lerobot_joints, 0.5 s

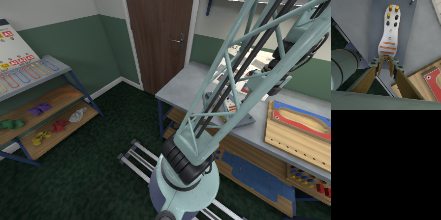R joints 109 14 137 0 30 -67, -120 -444 94, 0 0 -100, -66 -75 0, 23. Torso joints 21. Base. Camera 23 147 595, 36 -52 -77, -83 -56 0
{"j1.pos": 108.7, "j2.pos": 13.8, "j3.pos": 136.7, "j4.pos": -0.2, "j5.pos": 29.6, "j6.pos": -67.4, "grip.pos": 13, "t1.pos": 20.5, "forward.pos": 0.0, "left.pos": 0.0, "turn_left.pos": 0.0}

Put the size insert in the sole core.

{"j1.pos": 108.6, "j2.pos": 14.6, "j3.pos": 137.1, "j4.pos": -0.2, "j5.pos": 28.4, "j6.pos": -67.3, "grip.pos": 0, "t1.pos": 20.5, "forward.pos": 0.0, "left.pos": 0.0, "turn_left.pos": 0.0}
